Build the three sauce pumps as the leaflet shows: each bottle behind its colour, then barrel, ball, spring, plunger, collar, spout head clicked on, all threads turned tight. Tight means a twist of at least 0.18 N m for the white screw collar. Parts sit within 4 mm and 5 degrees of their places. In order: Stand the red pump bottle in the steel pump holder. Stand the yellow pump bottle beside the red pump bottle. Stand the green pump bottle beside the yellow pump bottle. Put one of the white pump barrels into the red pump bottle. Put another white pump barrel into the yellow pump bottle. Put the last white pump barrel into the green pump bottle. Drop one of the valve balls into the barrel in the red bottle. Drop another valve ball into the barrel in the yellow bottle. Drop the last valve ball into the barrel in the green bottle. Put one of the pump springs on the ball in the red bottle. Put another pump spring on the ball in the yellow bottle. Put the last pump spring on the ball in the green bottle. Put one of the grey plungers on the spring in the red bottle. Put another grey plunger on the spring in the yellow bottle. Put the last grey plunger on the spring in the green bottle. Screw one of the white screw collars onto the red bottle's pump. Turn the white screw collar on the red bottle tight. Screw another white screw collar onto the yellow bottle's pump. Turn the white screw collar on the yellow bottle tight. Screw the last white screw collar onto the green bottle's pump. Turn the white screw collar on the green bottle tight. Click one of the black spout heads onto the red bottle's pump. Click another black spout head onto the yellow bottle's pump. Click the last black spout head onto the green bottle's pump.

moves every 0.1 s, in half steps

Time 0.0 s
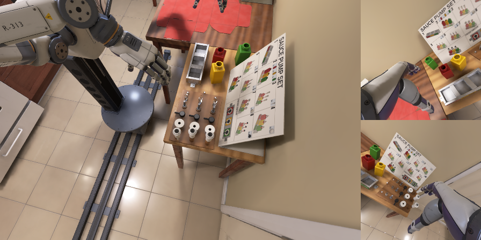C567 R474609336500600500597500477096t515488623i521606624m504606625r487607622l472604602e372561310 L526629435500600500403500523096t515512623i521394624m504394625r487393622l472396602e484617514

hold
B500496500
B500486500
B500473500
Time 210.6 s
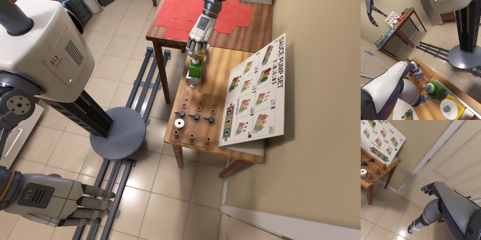C567 R443609253500600500597500477096t515488623i521606624m504606625r487607622l472604602e343586240 L512647395499600502558499582052t515487624i524420625m506419625r490459564l478460558e467603462

L471498391498420499500l500500501
L471500391498418499500r500501501l500501501
L472506389498418496500e493450486
L471514391498420496500e495430463
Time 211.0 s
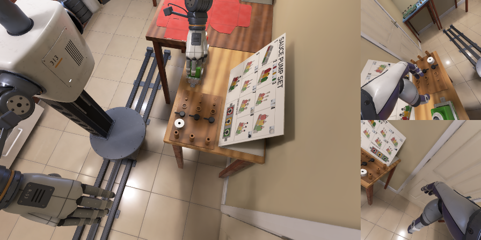C567 R443609253500600500597500477096t515488623i521606624m504606625r487607622l472604602e343586240 L506647370499600502498498600052t515487624i524420625m506419625r490460566l478461559e465596462

L472522403497426498500e494414444
L476528415497432498500e491410425
L481534426499438497500e487408406
L482540431499442497500
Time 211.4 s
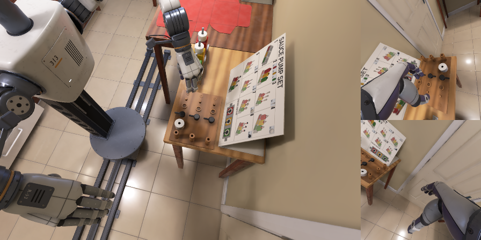C567 R443609253500600500597500477096t515488623i521606624m504606625r487607622l472604602e343586240 L501652353499600501451499587052t515486624i524420625m506419625r490460566l478461559e463578447

L484546437499444497500e489442388
L483552439501442498500e506486399
L481560433501434498500e530538405
L482570424498426499500e544576400
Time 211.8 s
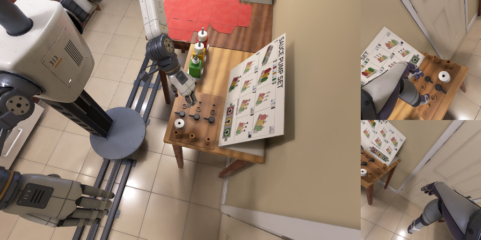C567 R443609253500600500597500477096t515488623i521606624m504606625r487607622l472604602e343586240 L497662340499600502420498560052t515486624i524420625m506419625r490460566l478461559e464574427

L482576421497422498500e543602392
L483574430499426497500e532610395
L485562452501440498500e521596420
L491544480500460500500e508560451
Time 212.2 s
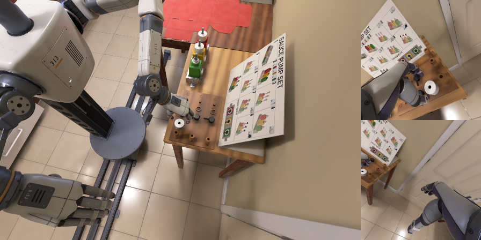C567 R443609253500600500597500477096t515488623i521606624m504606625r487607622l472604602e343586240 L494676326500600501401500515052t515486624i524420625m506419625r490460566l478461559e471595407

L498524496500480500500e502526478
hold
hold
hold
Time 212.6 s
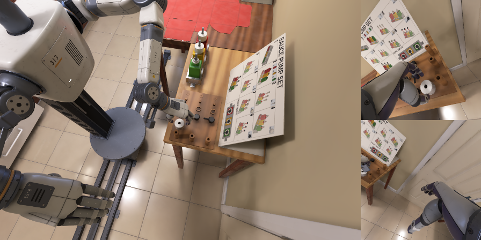C567 R443609253500600500597500477096t515488623i521606624m504606625r487607622l472604602e343586240 L494679326500600500400500506052t515486624i524420625m506419625r490460566l478461559e471598404

hold
hold
hold
L499512502
L499526502498500499500
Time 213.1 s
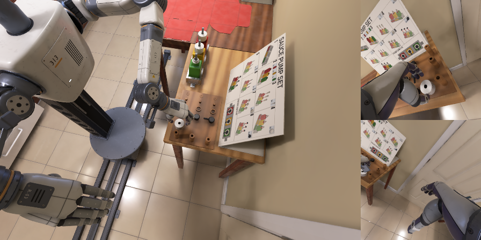C567 R443609253500600500597500477096t515488623i521606624m504606625r487607622l472604602e343586240 L493680326500600501400500506052t515486624i524420625m506419625r490460566l478461559e472598404

L500534500
L500530500
L500520500
hold
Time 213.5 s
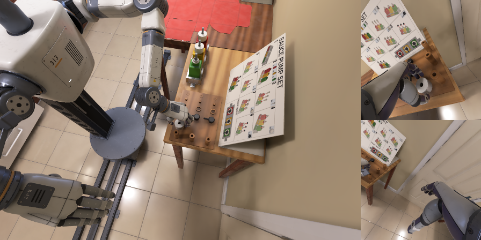C567 R443609253500600500597500477096t515488623i521606624m504606625r487607622l472604602e343586240 L493686326500600500400500506052t515486624i524420625m506419625r490460566l478461559e472602403

hold
hold
Lt500495500i500505500m500504500
L502500501
Li500505500m500504500
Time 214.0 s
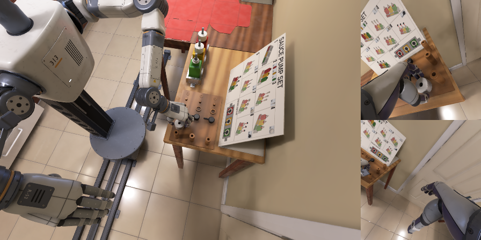C567 R443609253500600500597500477096t515488623i521606624m504606625r487607622l472604602e343586240 L493686326500600500400500506046t515483624i524423625m506422625r490460566l478461559e472602403

Lt500496500i500505500m500504500
Lt500496500i500505500m500504500
Li500505500m500504500
Lt500501500i500501500m500504500
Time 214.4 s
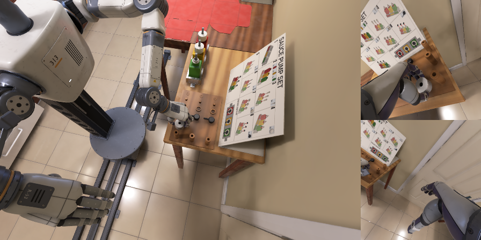C567 R443609253500600500597500477096t515488623i521606624m504606625r487607622l472604602e343586240 L493686326500600500400500506039t515481624i524427626m506426625r490460566l478461559e472602403

L500498500500498500500m500504500
L500484500500492500500t500497500i499503500m501500500
L501468503500482500500t500488498i499506499m500502499r500500498l500499498
L507450526500462500500r500500497l501500497e493470500
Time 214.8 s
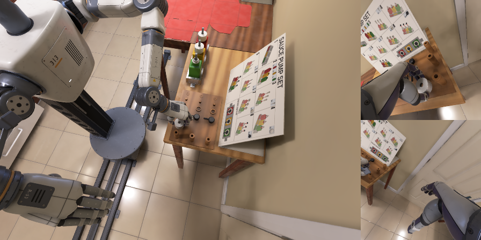C567 R443609253500600500597500477096t515488623i521606624m504606625r487607622l472604602e343586240 L494683326500600500400500500038t515481625i524429626m506428625r490460566l478461559e472601403

L514440552500444500500t501487498i500506499m500504499l501499497e493462510
L522434576500430500500t502487498i499507499m500505499r500500497l501499497e496464524
L525436590502424501500t502486497i499509498m500506498r500500497e498468532
L526438596502424501500t502485497m500507498l500500498e498470537
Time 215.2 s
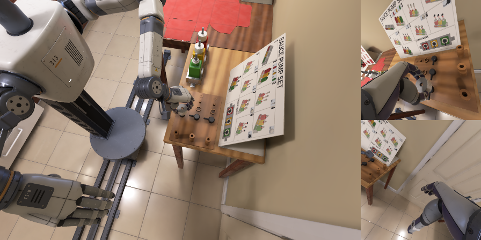C567 R443609253500600500597500477096t515488623i521606624m504606625r487607622l472604602e343586240 L497671340500600500410500457036t515479624i524428626m506428625r490460562l479460555e471594407

L526436596502424501500t501484497i499510498r500500497l500500498e498472539
L526436596502422501500l500500498e499476542
L527436598502422501500r500499497l500499498e498478544
L528438597500424500500e496478543
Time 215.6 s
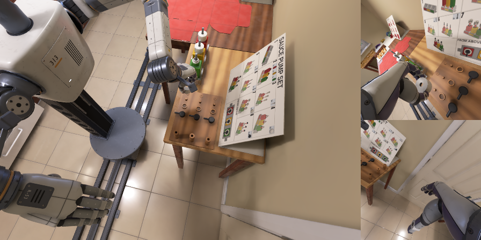C567 R443609253500600500597500477096t515488623i521606624m504606625r487607622l472604602e343586240 L503658359500600500445500417036t515479624i524429626m506428625r490460559l479460553e471589416

L527438598502424501500e491470540
L527440598502422501500t502483496r500499498l500499498e482454531
L529444599502422501500e474444521
L529460599500424500500e479458525
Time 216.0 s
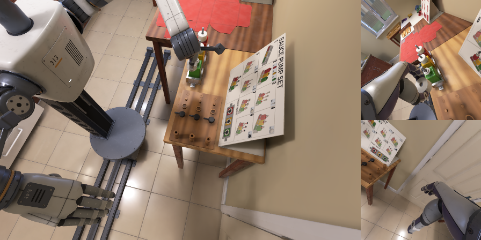C567 R443609253500600500597500477096t515488623i521606624m504606625r487607622l472604602e343586240 L508646379500600500495500400036t515479624i524429626m506428625r490458556l478458551e468580423

L526478596500430500500r499498499e493486533
L520500572502446501500
L513514542502464501500
L505514515502482501500
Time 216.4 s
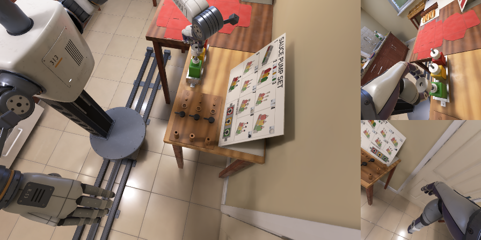C567 R443609253500600500597500477096t515488623i521606624m504606625r487607622l472604602e343586240 L513644394500600500534500406036t515479624i524429626m506428625r490457556l478458551e467580428

L501504503
hold
hold
hold
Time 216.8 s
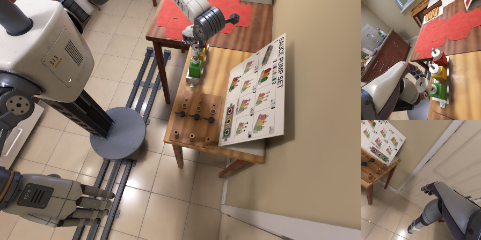C567 R443609253500600500597500477096t515488623i521606624m504606625r487607622l472604602e343586240 L512645394500600500537500407036t515479624i524429626m506428625r490457556l478458551e468580428

hold
hold
Lt503484496i498510497
hold
